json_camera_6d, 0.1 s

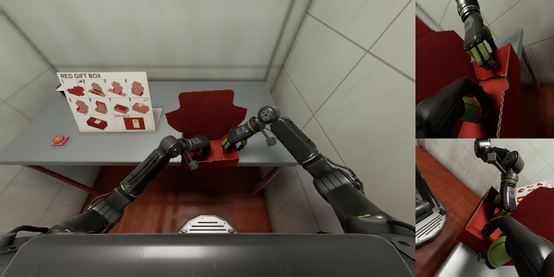R 124 50 650, 1 60 80, -100 8 -4, 41, tips 15 25 124, 24 80 125, 7 81 126, -10 40 66, -22 39 60. L -13 68 679, 15 49 86, -75 62 -23, 1, tips 16 -39 124, 23 -55 125, 6 -55 125, -10 -40 66, -22 -39 59. Base. Head 0 54. Camera 1406, 0 -59 -80
{"right": {"position": [0.124, 0.050, 0.650], "rotation": [0.087, 0.797, -0.598, -0.996, 0.078, -0.041], "gripper": 0.041, "thumb": [0.015, 0.025, 0.124], "index": [0.024, 0.080, 0.125], "middle": [0.007, 0.081, 0.126], "ring": [-0.010, 0.040, 0.066], "little": [-0.022, 0.039, 0.060]}, "left": {"position": [-0.013, 0.068, 0.679], "rotation": [0.647, 0.612, -0.455, -0.748, 0.624, -0.225], "gripper": 0.001, "thumb": [0.016, -0.039, 0.124], "index": [0.023, -0.055, 0.125], "middle": [0.006, -0.055, 0.125], "ring": [-0.010, -0.040, 0.066], "little": [-0.022, -0.039, 0.059]}, "base": [0.000, 0.000, 0.000], "head": [0.000, 0.935]}

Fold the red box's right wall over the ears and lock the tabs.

{"right": {"position": [0.127, 0.047, 0.652], "rotation": [0.089, 0.799, -0.595, -0.996, 0.081, -0.040], "gripper": 0.037, "thumb": [0.015, 0.027, 0.124], "index": [0.024, 0.078, 0.125], "middle": [0.007, 0.079, 0.126], "ring": [-0.010, 0.040, 0.066], "little": [-0.021, 0.039, 0.060]}, "left": {"position": [-0.015, 0.079, 0.686], "rotation": [0.645, 0.610, -0.460, -0.752, 0.614, -0.240], "gripper": 0.023, "thumb": [0.020, -0.017, 0.127], "index": [0.023, -0.055, 0.125], "middle": [0.006, -0.055, 0.125], "ring": [-0.010, -0.040, 0.065], "little": [-0.021, -0.039, 0.059]}, "base": [0.000, 0.000, 0.000], "head": [0.001, 0.935]}
